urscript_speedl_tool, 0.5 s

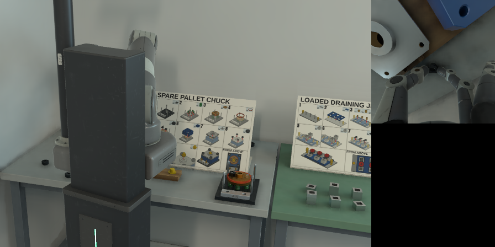R -220 800 2108, -2 100 3, -61 -4 79, 19, tips 0 -23 176, 30 122 159, 0 20 178, -30 125 157. Base. Camera 1575, 1 34 94, 100 -3 0

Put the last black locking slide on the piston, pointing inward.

speedl(in_tool([0.011, -0.018, -0.046, 0.00, 0.00, 0.03]), a=5)
rq_move(250)
set_thumb([0.000, 0.005, -0.001])
set_index([0.000, -0.018, 0.016])
set_middle([0.000, -0.011, -0.003])
set_ring([0.000, -0.025, 0.018])
set_base([0.000, 0.000, 0.000])
